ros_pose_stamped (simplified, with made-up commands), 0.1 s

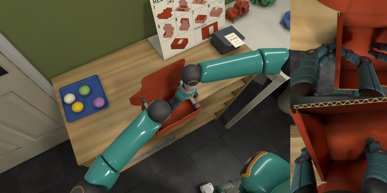R 496 15 819, 4 -3 -100, -13 99 -4, 126, tips 0 -75 146, 12 76 146, -12 75 146. L 466 186 828, 26 4 -96, 14 -99 -1, 4, tips 0 10 142, 12 -11 145, -12 -11 145. Base. Camera 217 268 1531, 46 -13 -88, -36 -93 -5
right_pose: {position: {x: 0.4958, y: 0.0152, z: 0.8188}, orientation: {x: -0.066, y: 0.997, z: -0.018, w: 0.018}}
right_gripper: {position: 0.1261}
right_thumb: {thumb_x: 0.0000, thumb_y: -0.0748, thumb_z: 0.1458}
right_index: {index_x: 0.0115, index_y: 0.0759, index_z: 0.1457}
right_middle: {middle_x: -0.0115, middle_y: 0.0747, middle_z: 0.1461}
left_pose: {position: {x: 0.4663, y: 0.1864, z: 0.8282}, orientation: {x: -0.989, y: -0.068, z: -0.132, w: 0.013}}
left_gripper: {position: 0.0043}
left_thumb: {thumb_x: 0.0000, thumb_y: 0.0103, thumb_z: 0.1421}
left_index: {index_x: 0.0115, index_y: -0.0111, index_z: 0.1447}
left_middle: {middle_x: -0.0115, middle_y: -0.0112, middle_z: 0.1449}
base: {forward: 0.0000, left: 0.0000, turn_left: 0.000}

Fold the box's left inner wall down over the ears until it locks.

right_pose: {position: {x: 0.4945, y: 0.0122, z: 0.8094}, orientation: {x: -0.065, y: 0.997, z: -0.042, w: 0.019}}
right_gripper: {position: 0.1180}
right_thumb: {thumb_x: 0.0000, thumb_y: -0.0747, thumb_z: 0.1459}
right_index: {index_x: 0.0115, index_y: 0.0628, index_z: 0.1507}
right_middle: {middle_x: -0.0115, middle_y: 0.0697, middle_z: 0.1481}
left_pose: {position: {x: 0.4668, y: 0.1855, z: 0.8305}, orientation: {x: -0.989, y: -0.067, z: -0.132, w: 0.012}}
left_gripper: {position: 0.0000}
left_thumb: {thumb_x: 0.0000, thumb_y: -0.0046, thumb_z: 0.1352}
left_index: {index_x: 0.0115, index_y: 0.0069, index_z: 0.1366}
left_middle: {middle_x: -0.0115, middle_y: 0.0037, middle_z: 0.1389}
base: {forward: 0.0000, left: -0.0001, turn_left: 0.000}
